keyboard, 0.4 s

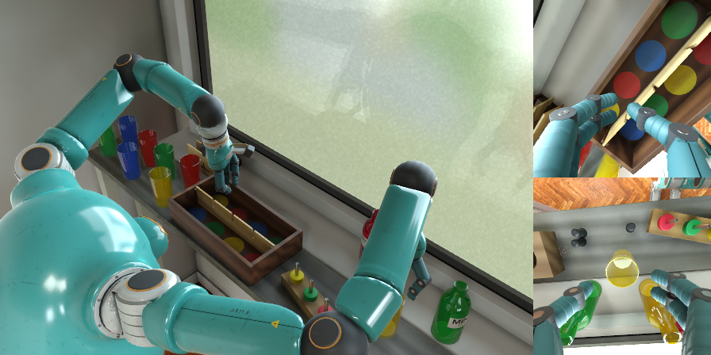R 231 758 643, 0 100 -1, -67 1 74, 69, tips 0 -44 146, 12 43 147, -12 43 147. L -104 796 979, 12 98 14, -21 17 -96, 11, tips 0 15 145, 12 -14 147, -12 -14 147. Base. Camera 1868, -1 62 78, 100 1 0

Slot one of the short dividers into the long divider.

L> a11 w43 k3 q25 l2
